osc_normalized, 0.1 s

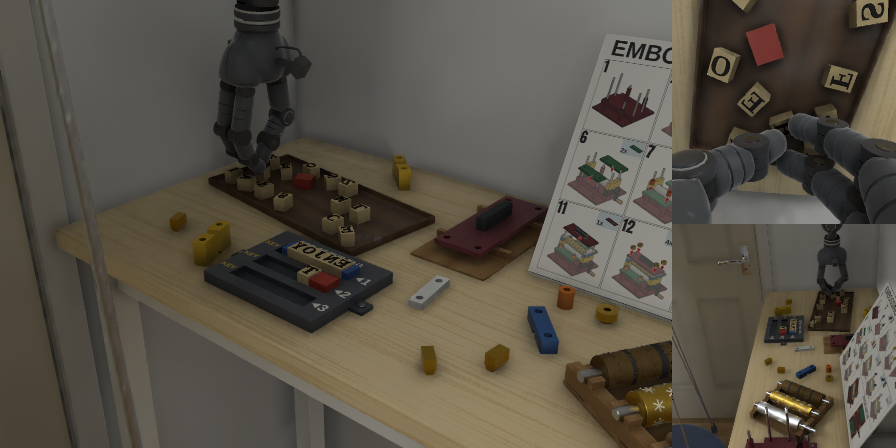R 797 53 43, 3 8 -100, -93 37 0, 0, tips 0 -10 176, 15 13 179, -15 4 175. Base. Camera -155 -378 423, 86 28 -43, 31 -95 -2

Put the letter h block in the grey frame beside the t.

[0.004, 0.002, 0.064, 0.000, 0.000, 0.000, 1.00, 0.000, 0.000, 0.000, 0.000, 0.000, 0.000, 0.000, 0.000, 0.000, 0.000, 0.000, 0.000]
